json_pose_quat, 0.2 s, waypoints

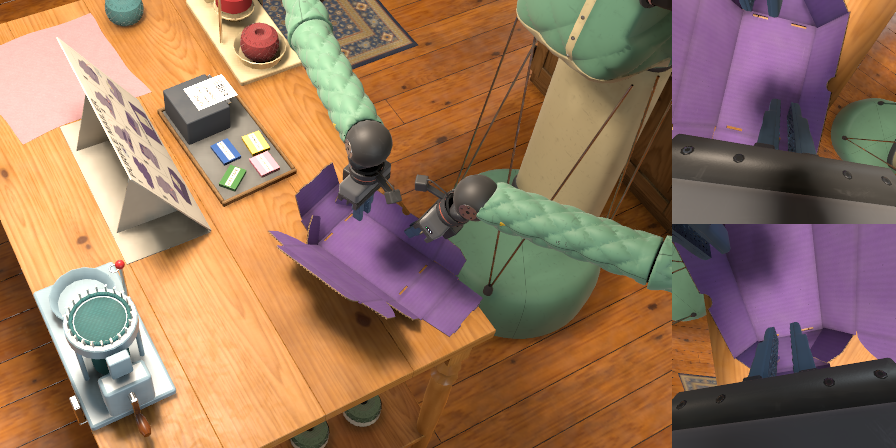R 724 45 117, -1 2 -100, 97 23 -1, 16. L 655 134 98, 21 -46 -86, -96 -26 -10, 10. Base. Camera 1530 852 1641, -39 -43 -81, -79 61 6
{"right": {"position": [0.724, 0.045, 0.117], "rotation": [0.013, -0.621, -0.784, -0.006], "gripper": 0.016}, "left": {"position": [0.655, 0.134, 0.098], "rotation": [0.121, 0.758, -0.596, 0.234], "gripper": 0.010}, "base": [0.000, 0.000, 0.000]}

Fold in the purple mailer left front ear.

{"right": {"position": [0.725, 0.044, 0.086], "rotation": [-0.001, -0.622, -0.783, 0.003]}, "left": {"position": [0.611, 0.164, 0.099], "rotation": [0.066, 0.770, -0.593, 0.225], "gripper": 0.007}, "base": [0.000, 0.000, 0.001]}
